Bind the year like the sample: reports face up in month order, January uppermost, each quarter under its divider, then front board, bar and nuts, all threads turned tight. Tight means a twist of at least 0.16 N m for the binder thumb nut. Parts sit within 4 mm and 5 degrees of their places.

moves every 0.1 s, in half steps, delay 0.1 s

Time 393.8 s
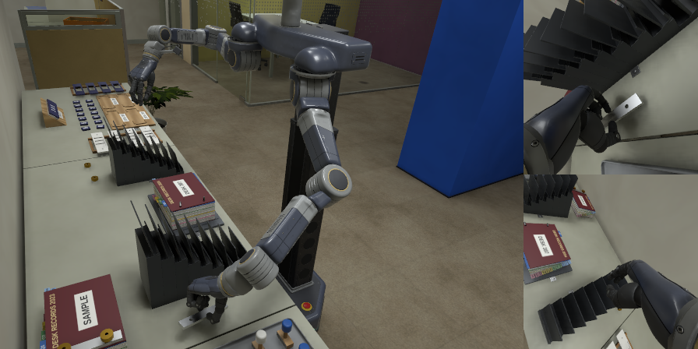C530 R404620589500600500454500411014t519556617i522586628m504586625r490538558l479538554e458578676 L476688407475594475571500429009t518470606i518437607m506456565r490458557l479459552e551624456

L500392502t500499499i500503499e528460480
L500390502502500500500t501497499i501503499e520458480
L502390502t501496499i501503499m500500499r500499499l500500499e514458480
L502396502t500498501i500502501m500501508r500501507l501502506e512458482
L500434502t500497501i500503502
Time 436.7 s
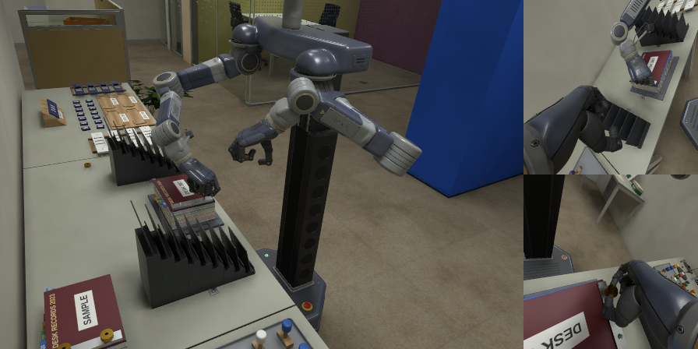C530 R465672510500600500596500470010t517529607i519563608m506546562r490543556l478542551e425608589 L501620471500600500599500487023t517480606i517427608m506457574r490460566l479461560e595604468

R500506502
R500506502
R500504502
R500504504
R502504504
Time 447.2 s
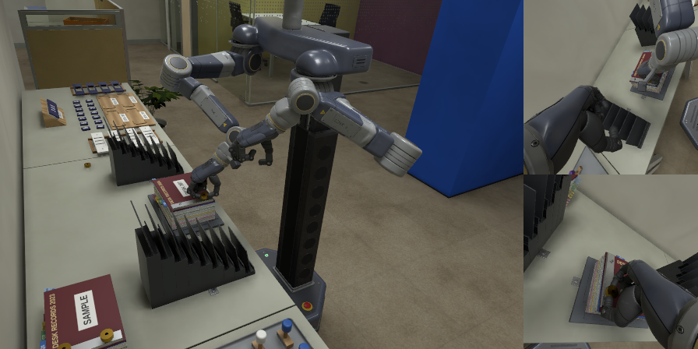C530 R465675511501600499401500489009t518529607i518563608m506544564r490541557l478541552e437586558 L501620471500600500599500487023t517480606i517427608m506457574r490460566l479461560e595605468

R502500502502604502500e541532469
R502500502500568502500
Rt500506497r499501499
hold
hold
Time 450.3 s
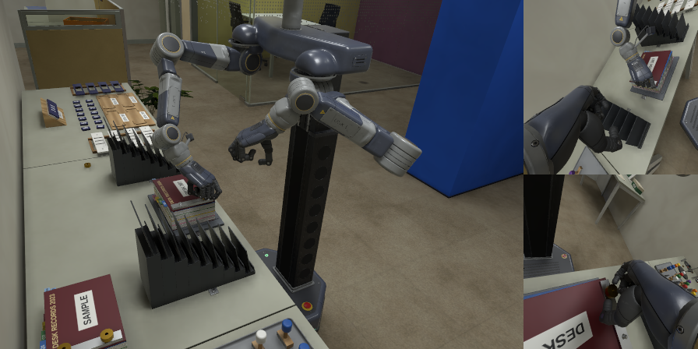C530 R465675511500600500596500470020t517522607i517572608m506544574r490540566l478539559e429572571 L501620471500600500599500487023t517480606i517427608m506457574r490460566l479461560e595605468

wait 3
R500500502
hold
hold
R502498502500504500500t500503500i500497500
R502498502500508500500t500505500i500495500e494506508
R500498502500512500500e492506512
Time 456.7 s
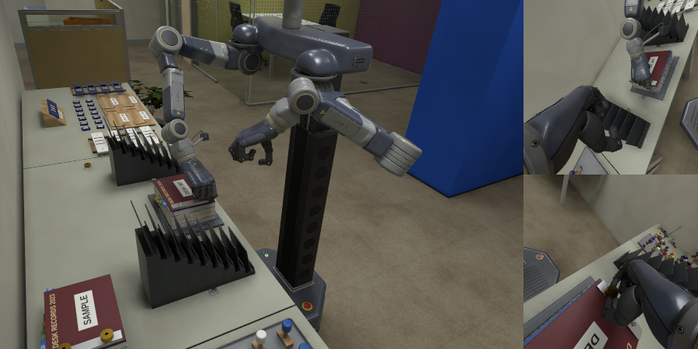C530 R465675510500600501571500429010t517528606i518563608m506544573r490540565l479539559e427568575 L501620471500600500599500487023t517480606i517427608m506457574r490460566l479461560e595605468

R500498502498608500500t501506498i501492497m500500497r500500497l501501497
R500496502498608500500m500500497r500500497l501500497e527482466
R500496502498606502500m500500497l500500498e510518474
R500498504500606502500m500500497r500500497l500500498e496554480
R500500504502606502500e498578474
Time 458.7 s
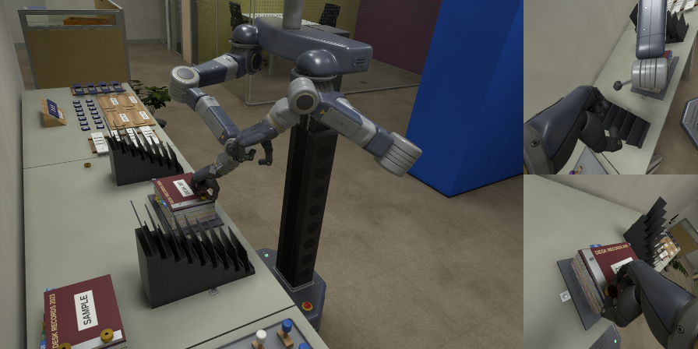C530 R465675511500600500412500547010t518529607i518563608m506545562r490543556l478542551e445593552 L501620471500600500599500487023t517480606i517427608m506457574r490460566l479461560e595604468

R498498504500424500500t499496500i500502500
R498500502500406500500t499496500i500504500e468456525
R498500502498396500500t498493501i499506499m500499505r500500503l500499503
R500498502500392500500t498495499m500498507r500500504e459448543
R502498502500392500500t499499499m500498508r500498504l501498506
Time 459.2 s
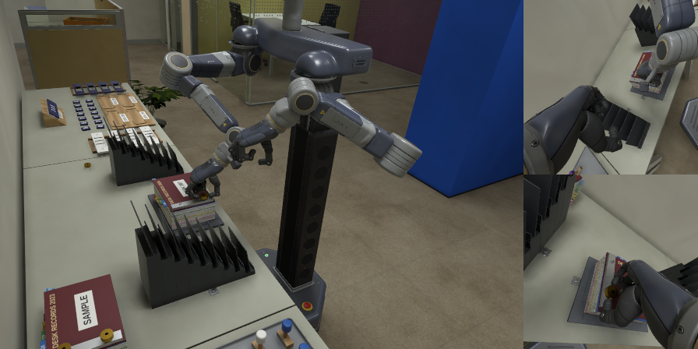C530 R465675511500600500406500465020t517522607i517570608m506544565r490543557l478541553e438584558 L501620471500600500599500487023t517480606i517427608m506457574r490460566l479461560e594605467

R500498500500392498500m500500506r500497506
R500500500500392498500m500501505r500498505l500500503e459458569
R500498500498392498500r500499505l500500502e475448556
R502498500498392498500r500500502l500500502
R500498500498390500500r500500501
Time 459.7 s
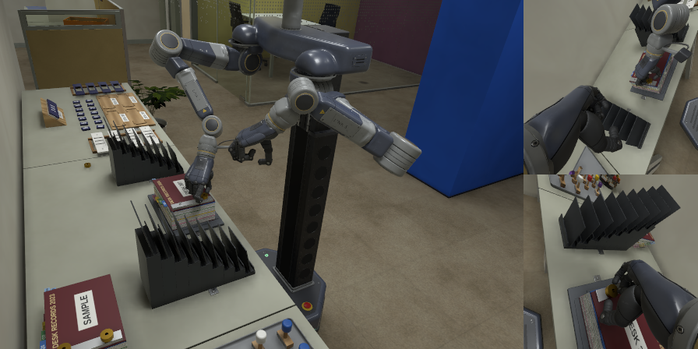C530 R465675511500600501482501402020t516522606i517571607m506544574r490540565l478540558e428571573 L501620471500600500599500487023t517480606i517427608m506457574r490460566l479461560e595605468

R500498498498390500500
R500496496500392498500
R502496496500392498500e512506476
R502496498498392498500e494546488
R500500504500396498500e488570490
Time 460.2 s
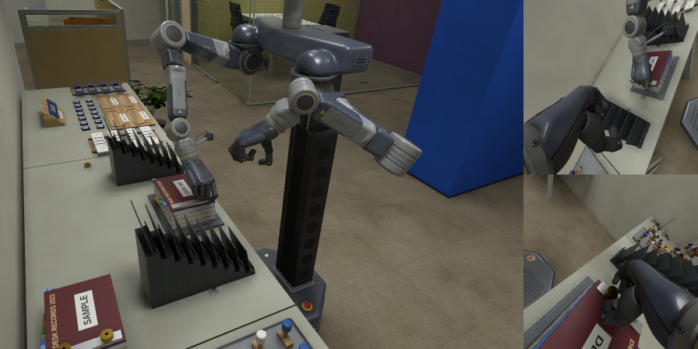C530 R465675511500600500576500435020t516522606i517571607m506544574r490540566l478539559e430563572 L501620471500600500599500487023t517480606i517427608m506457574r490460566l479461560e595605468

R498500504502432500500
Re500520494
hold
R502498504
hold
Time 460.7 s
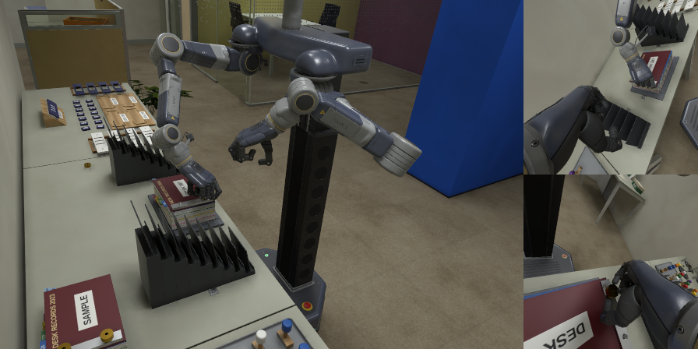C530 R465675511500600500595500470020t516522606i517571607m506544574r490540566l478539559e429572571 L501620471500600500599500487023t517480606i517427608m506457574r490460566l479461560e595605468

hold
R502500502500504500500t501505500i501495500
R502498502500508500500e494506508
R500498502500510500500
R502500502498514500500i500495500
R502500504500520500500t500501500
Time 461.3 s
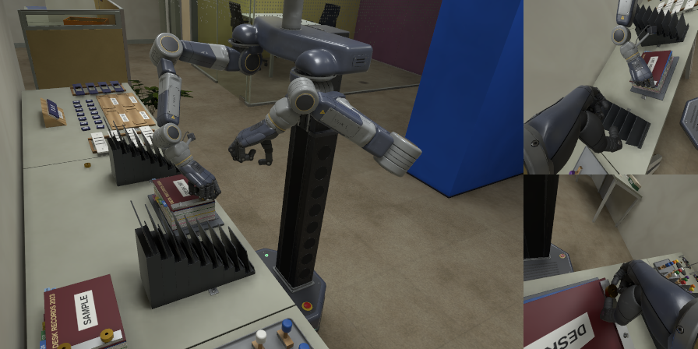C530 R465675511500600501594500465013t517527606i518567607m506544574r490540566l478539559e428572572 L501620471500600500599500487023t517480606i517427608m506457574r490460566l479461560e595605468

R500498504500528500500t500502500i500496500
R500498502500542500500t500503500i500501500
R498498502498560500500t500499500i500499500
R500500504498582500500t501502499i501496499m500500499r500500499l501500499
R502500504500598500500t501505498i501493497m500500497r500500497l501500497
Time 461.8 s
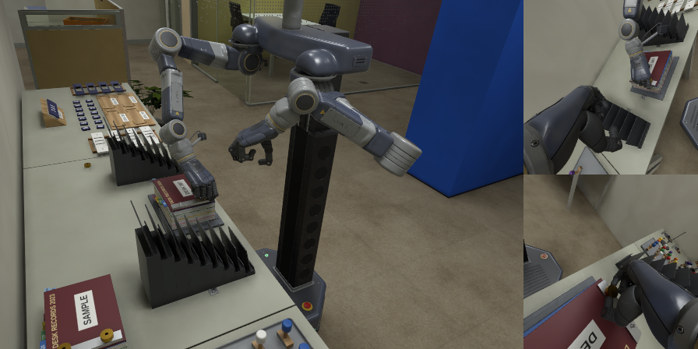C530 R465675511500600501580500440011t517528607i517565608m506544574r490540566l478539559e427568576 L501620471500600500599500487023t517480606i517427608m506457574r490460566l479461560e595605468

R502498502500606500500t501507498i501493497
R498498498498610502500t501507498i501492497m500500497r500500497e531480459
R496498500498608502500m500500497r500500497l500500498e508522474
R496498504500606502500m500500497l500500498e492560486
R496500506502606502500m500500497r500500497l500501498e492584482
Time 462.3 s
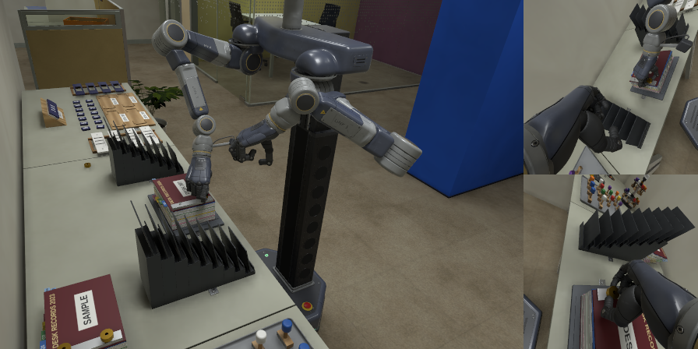C530 R466675511501600499487499401009t518529606i518563608m507544570r490540562l479540556e431563570 L501620471500600500599500487023t517480606i517427608m506457574r490460566l479461560e595604468

R496500506502608502500m500500497r500500497l501501498
R498500506502608502500e531570449
R500500506500610502500t499506497m500500497r500501498l500501498e541560447
R500500508500610502500e543554451
R500500508500610502500e545552457
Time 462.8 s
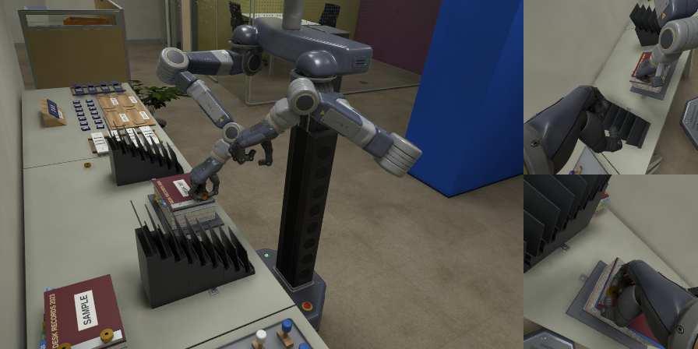C530 R465675511501600500409501459008t519530606i518563608m507544566r491540558l479541553e435583561 L501620471500600500599500487023t517480606i517427608m506457574r490460566l479461560e595605467

R500500506500610502500m500501498r499501499l500501499e545540461
R502500506500604500500
R502500506500566500500e522524484
R502500506500524500500r500501499
R502500506500504500500 L502498506
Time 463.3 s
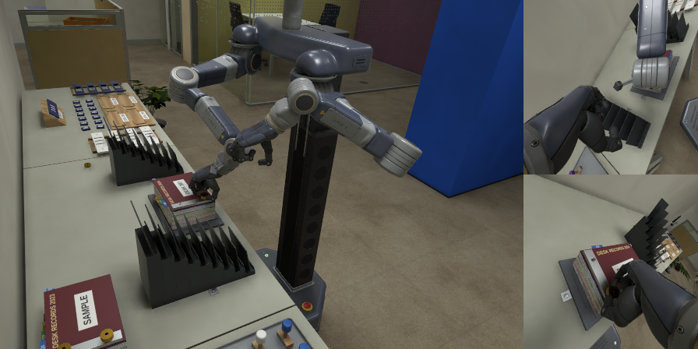C530 R465675511500600500412500547009t519530606i518563608m507545563r490542557l478542551e445593552 L501620471500600500599500487023t517480606i517427608m506457574r490460566l479461560e595604468

hold
R502498504500500500500
hold
hold
hold
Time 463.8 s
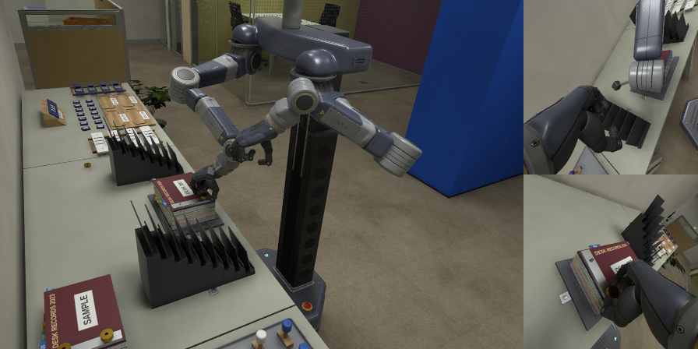C530 R465675511500600501413500550009t519530606i518563608m507545563r490542556l478542551e445593552 L501620471500600500599500487023t517480606i517427608m506457574r490460566l479461560e595604468

R502500504498486500500t498505498i501493497r500501500
R502500504498470500500t499502499i500497499
R502500504498446500500t500499500i500501500r500499500
R500500504500422500500t500498500i500502500r500499500e478468516
R498500504500402500500t499497500i500502500e470454524
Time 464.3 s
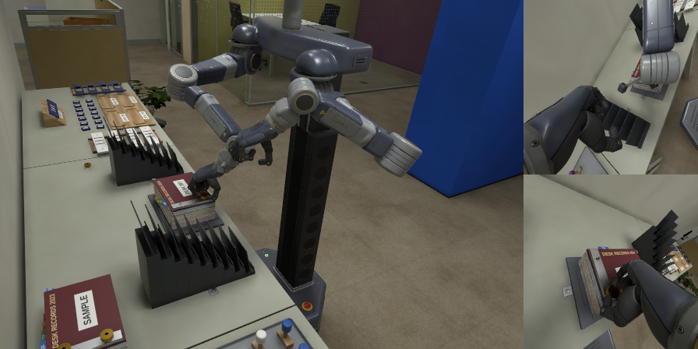C530 R465675511500600500403500523010t520529606i517565608m507545563r490542556l478542551e443592553 L501620471500600500599500487023t517480606i517427608m506457574r490460566l479461560e595604468

R498500502498392500500t499496500i500503500e461446533
R498498500498388500500t498493501i499506499m500499504r500499502l500499501
R498498498500388500500t498496500m500498507r500499506l501498505
R500498500500390500500i499503500m500498507l500499503e455458565
R500498500498390500500m500500506l500498505e461448565
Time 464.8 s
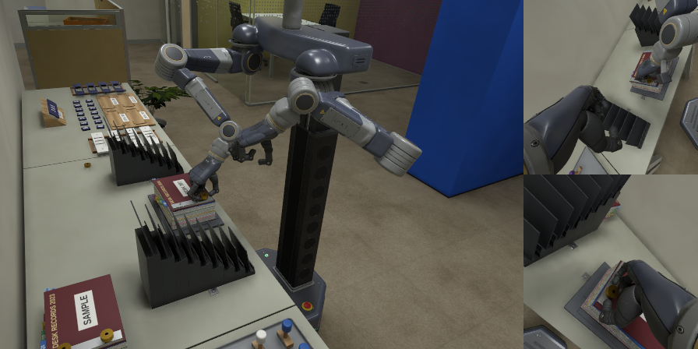C530 R465675511500600501429501429020t518522607i517571607m507543568r490541560l479541554e433579564 L501620471500600500599500487023t517480606i517427608m506457574r490460566l479461560e595604468

R500498500498390498500m500501505r500500502l500499504
R500498500500390498500r500500502e487444542
R500498500498390500500r500500502
R500496498498388500500r500500502l501500501
R500496498498388498500r500500502e520478474
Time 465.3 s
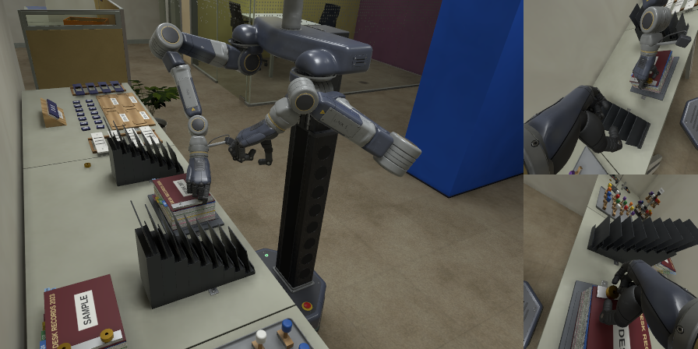C530 R465675511500600500525500403020t517522606i517571608m507544574r490541564l478539559e428565576 L501620471500600500599500487023t517480606i517427608m506457574r490460566l479461560e595605468

R500496498498390498500e508510478
R500498502500390500500e496542486
R500500504500398500500e490564492
R498500506502438500500
hold
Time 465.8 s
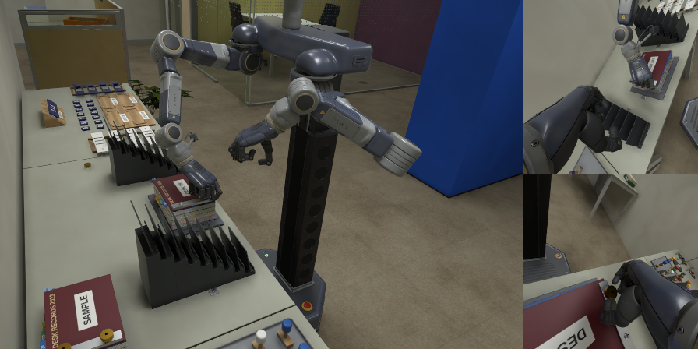C530 R465675510500600500594500467020t517522606i517571608m507544574r490541566l479539559e429570571 L501620471500600500599500487023t517480606i517427608m506457574r490460566l479461560e595605468

R502498502500498500500
hold
Rt500504500i501495500e496506506
R500500502500504500500t500505500
R500500504500508500500i501495500e494506508
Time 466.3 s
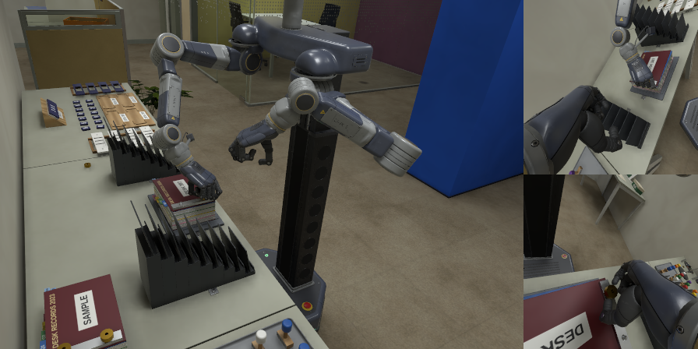C530 R465675511500600500595500470017t517524606i517569608m507544574r490541566l479539559e429572571 L501620471500600500599500487023t517480606i517427608m506457574r490460566l479461560e595605468

R500498502500512500500i500495500e494502510
R502498502500514500500i500495500
R502498502500520500500t500498499i500499499
R500498504500528500500t500501499i500498498m500500499r500500499l500500499
R498500504500542500500t501505498i501496497m500500497r500500497l500500497
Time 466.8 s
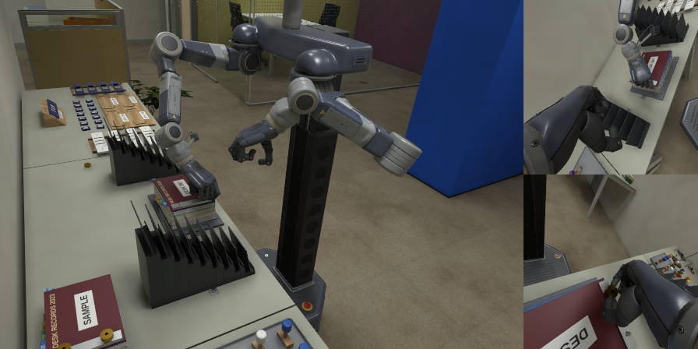C530 R465675511500600501590500456013t517526606i517565608m507544574r490541566l479539559e428572573 L501620471500600500599500487023t517480606i517427608m506457574r490460566l479461560e595605468

R498500502498558500500i501494497
R498498504498582500500t501505499i501493498m500500497r500500497
R500498502500600500500t501505499i501493498m500500497r500500497l501501498
R500498502500608500500i501494498m500500497l501501498
R500498502498610502500t501505498i501494498m500500497r500500497l501501498e529480460
